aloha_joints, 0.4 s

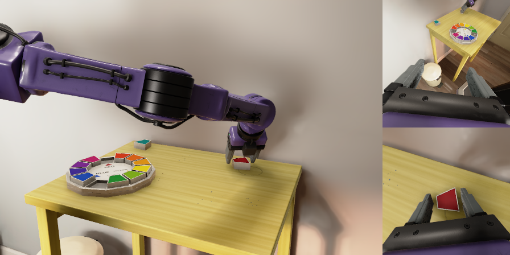R joints 122 110 49 59 102 58 -71, 337 -797 31, 60 -7 -80, -11 -99 0, 62. L joints 111 58 71 119 127 45 -68, 447 36 250, 5 -83 -56, -100 1 -10, 94. Torso joints 706. Camera -555 -445 382, 94 -21 -27, -22 -98 0
[1.941, 1.012, 1.240, 2.073, 2.218, 0.780, -1.187, 1.00, 2.124, 1.920, 0.853, 1.026, 1.781, 1.015, -1.242, 0.66, 0.706]

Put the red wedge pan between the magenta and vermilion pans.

[1.941, 1.012, 1.240, 2.073, 2.218, 0.781, -1.187, 1.00, 2.126, 1.919, 0.850, 1.024, 1.783, 1.015, -1.243, 0.36, 0.706]
